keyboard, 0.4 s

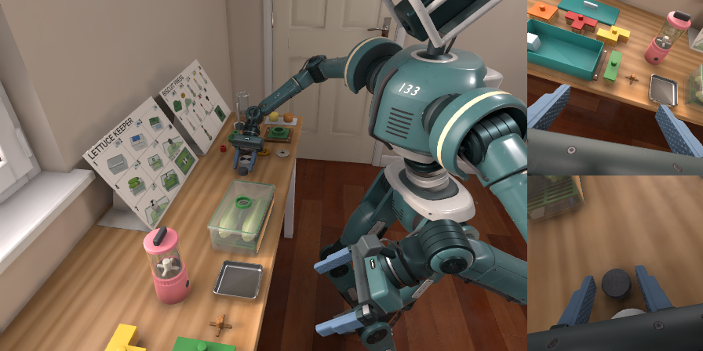R -92 734 1109, -22 68 -69, -95 1 31, 52. L 92 509 374, -77 64 9, 9 -2 100, 110. Base. Camera 761, -1 57 82, 100 2 0

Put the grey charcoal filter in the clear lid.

R> x51
